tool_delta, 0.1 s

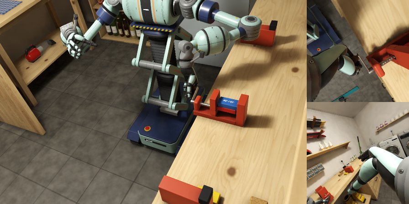R -407 671 1080, 82 31 -47, -38 -32 -87, 96, tips 15 -12 123, 21 106 124, 4 106 125, -13 107 122. L 23 889 917, -28 49 -83, -31 -86 -41, 0, tips 16 -49 121, 22 -54 127, 5 -37 120, -10 -43 57. Camera 1794, -11 70 71, 99 16 0

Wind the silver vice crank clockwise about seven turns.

R497502500500500500500 L500550522501500500500t503478488i497522490m499503497r500500499
